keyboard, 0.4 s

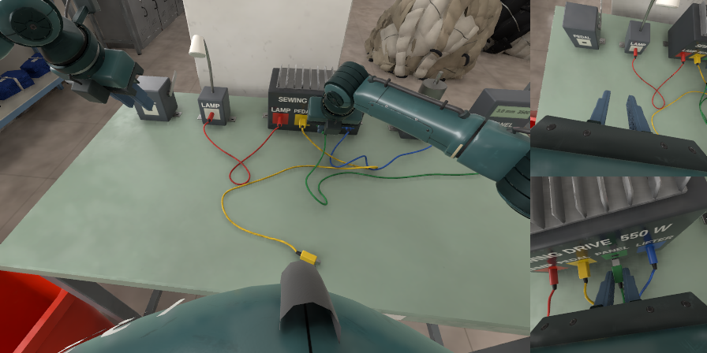R 156 406 530, 6 85 52, 99 0 -11, 16. L -238 263 425, 13 86 49, 97 0 -25, 30. Base. Head 7 48. Camera 1274, 0 74 67, 100 0 0

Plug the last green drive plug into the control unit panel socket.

R> d2 r1 w6 x16
